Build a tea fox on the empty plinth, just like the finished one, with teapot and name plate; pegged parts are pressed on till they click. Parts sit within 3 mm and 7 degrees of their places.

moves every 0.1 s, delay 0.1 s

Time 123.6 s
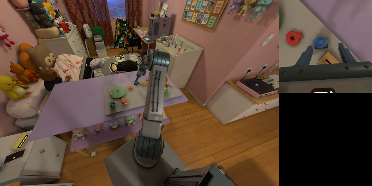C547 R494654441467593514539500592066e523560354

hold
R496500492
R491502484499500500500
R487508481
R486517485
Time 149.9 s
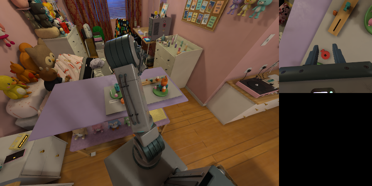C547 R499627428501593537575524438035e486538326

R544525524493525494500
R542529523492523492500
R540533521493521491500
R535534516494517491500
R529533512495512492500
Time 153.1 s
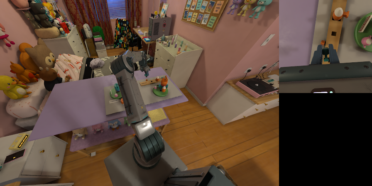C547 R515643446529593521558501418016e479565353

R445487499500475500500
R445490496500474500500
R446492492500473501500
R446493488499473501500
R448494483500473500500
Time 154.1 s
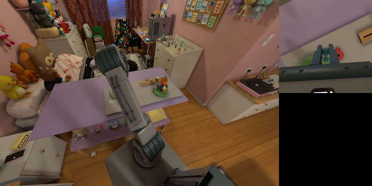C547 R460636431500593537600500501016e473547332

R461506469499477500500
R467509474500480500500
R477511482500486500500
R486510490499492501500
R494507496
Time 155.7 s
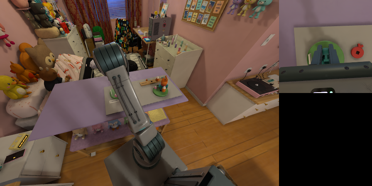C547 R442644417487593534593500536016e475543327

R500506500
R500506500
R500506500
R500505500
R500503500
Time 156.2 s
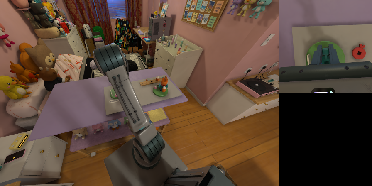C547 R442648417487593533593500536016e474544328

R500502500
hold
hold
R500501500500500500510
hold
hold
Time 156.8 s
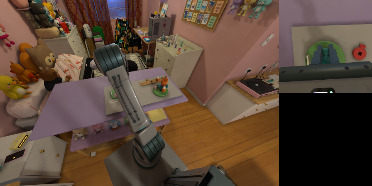C547 R442649417487593533593500536016e474544329

hold
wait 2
R500488500
R502475500
R506461501e507487485
R512455503500499500500e512485484
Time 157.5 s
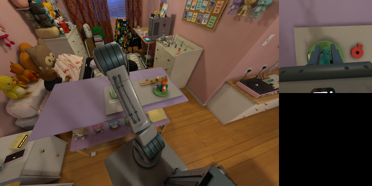C547 R443642417487593533593500536026e475542327

R522455506501499501500e519485487
R534459509502498500500
R544468511503498499500
R549477513503498498506
R553487514503498497500
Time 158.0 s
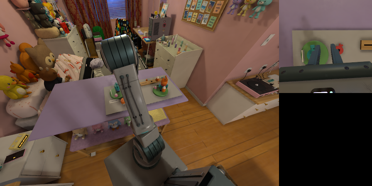C547 R456622421486592536592499539026e485535321

R554493514503498496508
R555499514503498495500
R555503514503499494508
R556507514502499494500
R555510514501498494504
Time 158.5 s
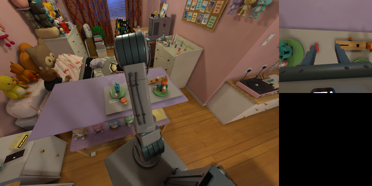C547 R488620429492591541590489542047e494534323

R554513514501498495500
R553515514500498496500
R553516513499498497500
R552517513498498498500
R551520513497498499500
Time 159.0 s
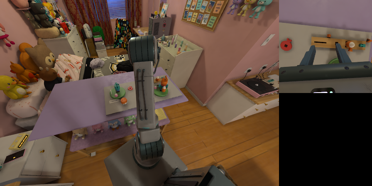C547 R516627436497591540587483545051e504538332

R549522512496497501500
R548524512494496503500
R546524512494496505500
R540525511494497506500
R533524509494497507500e527532525
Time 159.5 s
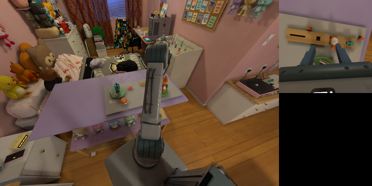C547 R541639443491595531585491552051e519549346

R521520507495498505500e519527520
R512516506497499503500e513519512
R504509503e507510506
Re502503501
hold
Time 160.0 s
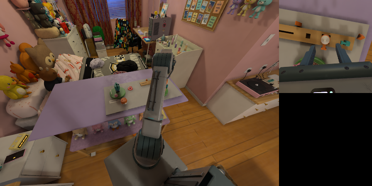C547 R549648446484596525584500554051e529561355

hold
R498511503
R496523506
R495531508
R495530508
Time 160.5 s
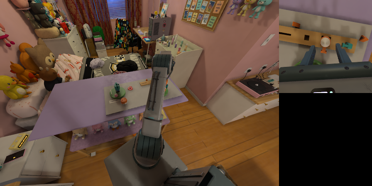C547 R549652447484596525584500554051e529564357

R496525506
R497517505
R499508502
R499503500
R500500500
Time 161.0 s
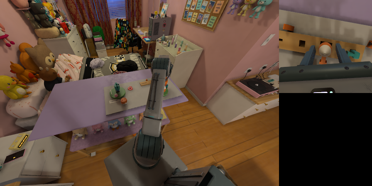C547 R547663450484596525584500554051e529570360

R500500500500499500467
hold
hold
hold
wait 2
R500488500
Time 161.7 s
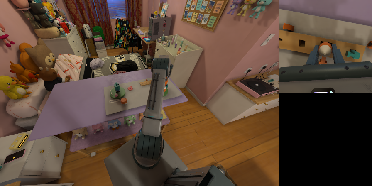C547 R547663450484596525583500555031e529571361

R498476499500501500500
R492465497500504500500
R484461493500508500500
R473463489500513500500
R464468485500517500500
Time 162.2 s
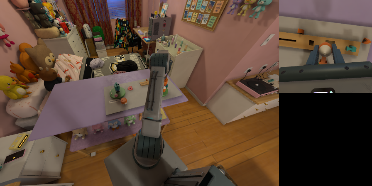C547 R542649448486595526588500548031e525563356

R458476483500519500500e459470478
R456481482499521500500
R454486481499522500500
R454489481500522500500
R453492480500522500500
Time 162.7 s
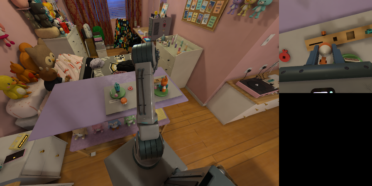C547 R520638439496595529599500513031e505548345

R453494480499523500500
R453497480499523500500
R453499480500523500500
R453500480500523500500
R453501480500523500500
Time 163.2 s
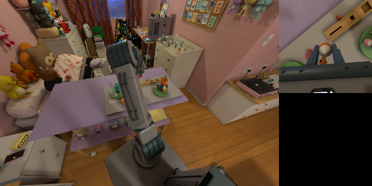C547 R498636429507596529597501476031e485543333

R453503480499523500500
R453504480499523500500
R453507479500523500500e460514484
R454509480500522500500e461516485
R459511482500519500500
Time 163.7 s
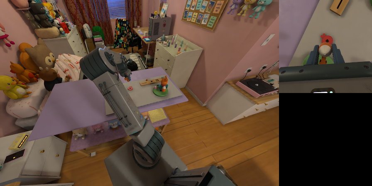C547 R470638417518596523576501435031e464547324

R466512485500516500500
R477513490500512500500
R486512494500507501500
R495507498
R499502499
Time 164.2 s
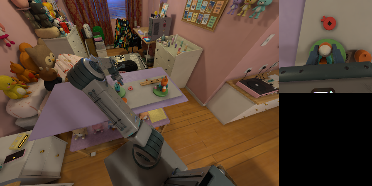C547 R457644411522596518560501420031e452554320

hold
hold
hold
R500502500
R500504500
R500506500
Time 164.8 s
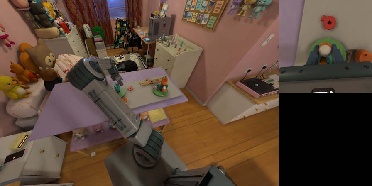C547 R457645411522596518560501420031e452554320

R500506500
R500506500
R500506500
R501506500
R500506500
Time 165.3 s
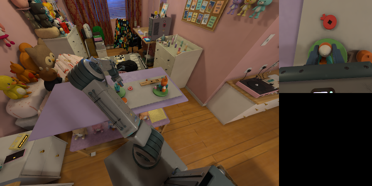C547 R457648411522596518560501420031e451555321

R500506500
R500506500
R500505500
R500503500
hold
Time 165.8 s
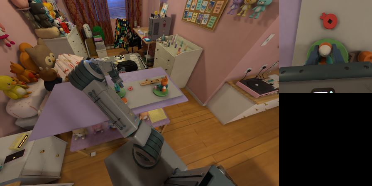C547 R457651411522596518560501420031e450557322

R500501500
hold
hold
R500501500500500499512
hold
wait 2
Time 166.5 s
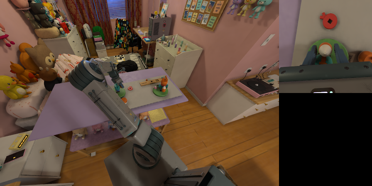C547 R457652411523596518560501420043e450557322

hold
hold
R501488500
R502476500500499501500
R509467504500492502500
R519468509500484504500
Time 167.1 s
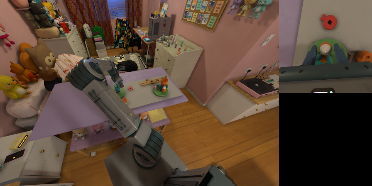C547 R457647411522596518560501420043e452555321

R531474515502475504500
R538483519503469503500
R541491520504466501500
R542495521505465498497
R543497520506465495500
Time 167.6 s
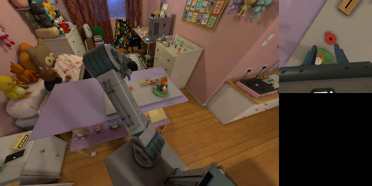C547 R473635419507596528589507455043e472542323

R544499520505466493500
R544502520505467490500
R545503520504468488496
R545504518503468486500
R545505518502468485500
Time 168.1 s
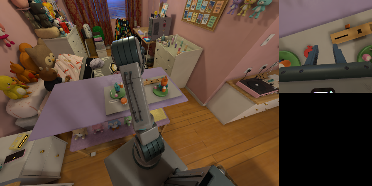C547 R493635429500593538599496509036e491539330

R545507518500469483500
R545507518499470482500
R545508518497470482500e519514520
R546509517495470482500
R545511517493470482500
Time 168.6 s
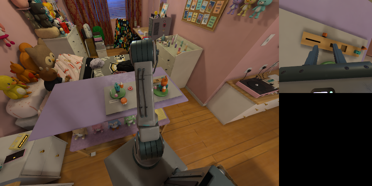C547 R520639440506592539569468564036e505544340

R545511516491471482500
R545511516489471483500
R544512515487471483500
R544513514485472485500
R542515514483473486500
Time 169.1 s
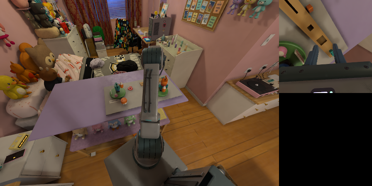C547 R543644448517594529514469594036e516556352

R539515513484476489500
R533515511485480491500
R525513507489486494500
R515512504493491497500
R507507502
